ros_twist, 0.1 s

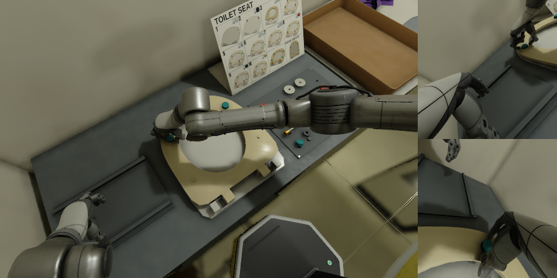R 681 170 36, 2 2 -100, 65 76 2, 21, tips 15 25 122, 17 77 123, 7 47 79, -11 44 71. L 535 456 102, 0 -1 -100, -98 18 0, 83, tips 10 -1 134, 25 -101 135, 7 -101 136, -11 -43 71. Base. Camera 295 226 711, 40 -22 -89, -56 -83 -4

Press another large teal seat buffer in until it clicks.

right_twist: {linear: {x: -0.002, y: -0.001, z: 0.090}, angular: {x: -0.10, y: 0.10, z: 0.00}}
right_gripper: {position: 0.020}
right_thumb: {thumb_x: 0.000, thumb_y: 0.000, thumb_z: 0.000}
right_index: {index_x: 0.000, index_y: 0.000, index_z: 0.000}
right_middle: {middle_x: 0.000, middle_y: 0.000, middle_z: 0.000}
right_ring: {ring_x: 0.000, ring_y: 0.000, ring_z: 0.000}
left_twist: {linear: {x: 0.000, y: 0.000, z: 0.000}, angular: {x: 0.00, y: 0.00, z: 0.00}}
left_gripper: {position: 0.084}
left_thumb: {thumb_x: 0.000, thumb_y: 0.000, thumb_z: 0.000}
left_index: {index_x: 0.000, index_y: 0.000, index_z: 0.000}
left_middle: {middle_x: 0.000, middle_y: 0.000, middle_z: 0.000}
left_ring: {ring_x: 0.000, ring_y: 0.000, ring_z: 0.000}
cmd_vel: {linear: {x: 0.000, y: 0.000}, angular: {z: 0.00}}
